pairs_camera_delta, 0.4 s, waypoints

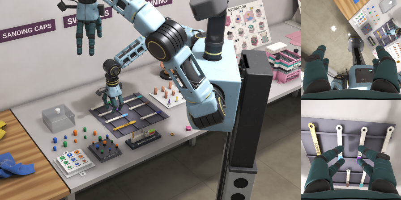R -182 37 1971, -2 84 55, -65 -43 63, 32, tips 19 -24 131, 19 24 131, -19 24 131, -19 -24 131. L -190 -183 1264, -3 84 55, 8 -54 84, 112, tips 19 66 131, 19 -66 131, -19 -66 131, -19 66 131. Base. Camera 1168, 3 -84 -55

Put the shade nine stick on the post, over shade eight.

R: position x=-68 y=-27 z=+80 rotation rx=+0.4 ry=-0.3 rz=+0.4 grip=+1 thumb thumb_x=+0 thumb_y=+0 thumb_z=+0 middle middle_x=+0 middle_y=+1 middle_z=+0 ring ring_x=+0 ring_y=-1 ring_z=+0 | L: position x=+0 y=+0 z=+0 | base forward=+0 left=+0 turn_left=+0.0
